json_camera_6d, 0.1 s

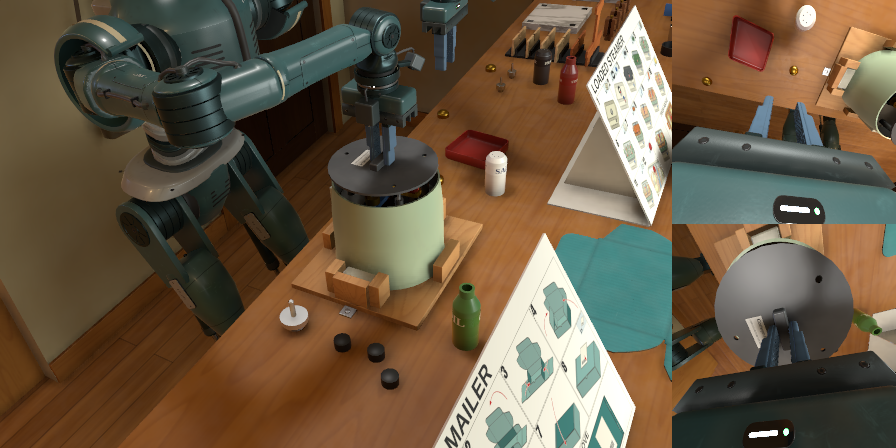R 76 -114 1047, 10 79 60, 82 27 -50, 15. L 213 -321 1239, 9 79 61, -50 56 -66, 30. Base. Camera 761, -10 -80 -60
{"right": {"position": [0.076, -0.114, 1.047], "rotation": [0.558, -0.543, 0.627, 0.824, 0.273, -0.497], "gripper": 0.015}, "left": {"position": [0.213, -0.321, 1.239], "rotation": [0.860, 0.243, -0.448, -0.502, 0.562, -0.657], "gripper": 0.030}, "base": [0.000, 0.000, 0.000]}

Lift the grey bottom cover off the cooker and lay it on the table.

{"right": {"position": [0.055, -0.101, 1.001], "rotation": [0.705, -0.482, 0.520, 0.702, 0.371, -0.608], "gripper": 0.000}, "left": {"position": [0.212, -0.321, 1.239], "rotation": [0.860, 0.243, -0.448, -0.502, 0.563, -0.657], "gripper": 0.030}, "base": [0.000, 0.000, 0.000]}
